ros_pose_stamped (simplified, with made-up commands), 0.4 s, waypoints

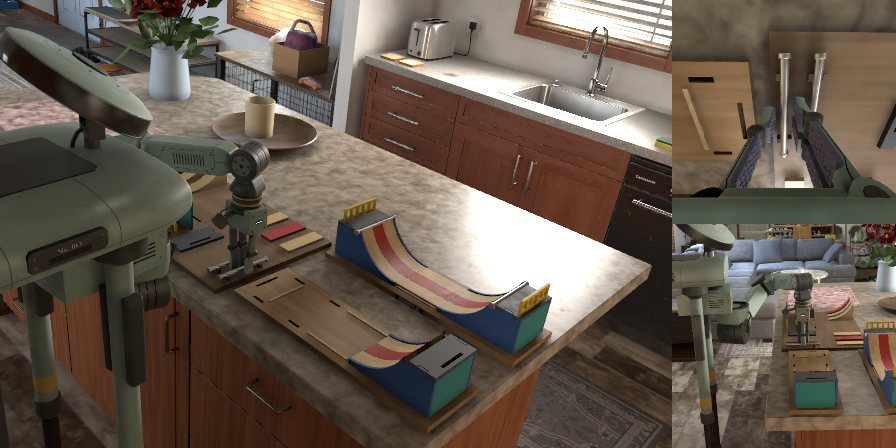R 506 -14 41, 0 0 -100, 10 100 0, 22. Base. Camera -447 -928 837, 73 51 -46, 62 -78 10
pose: {position: {x: 0.5061, y: -0.0140, z: 0.0413}, orientation: {x: -0.049, y: -0.999, z: -0.002, w: 0.000}}
gripper: {position: 0.0221}
base: {forward: 0.0000, left: 0.0000, turn_left: 0.000}

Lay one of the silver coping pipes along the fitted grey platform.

pose: {position: {x: 0.5061, y: -0.0140, z: 0.0413}, orientation: {x: -0.049, y: -0.999, z: 0.003, w: 0.000}}
gripper: {position: 0.0001}
base: {forward: -0.0004, left: 0.0005, turn_left: 0.000}
